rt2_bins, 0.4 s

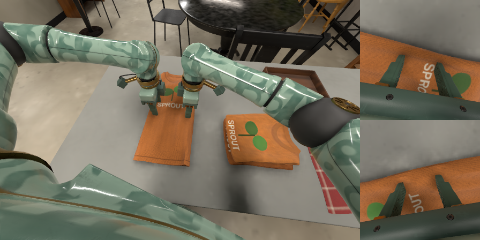R 490 123 24, -1 4 -100, -96 -27 0, 54. L 453 243 22, 2 -4 -100, 96 28 0, 54. Base. Camera 175 27 456, 49 21 -84, 39 -92 0

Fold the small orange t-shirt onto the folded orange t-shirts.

0 128 128 121 128 128 128 129 129 128 121 128 128 128 125 128 128 128
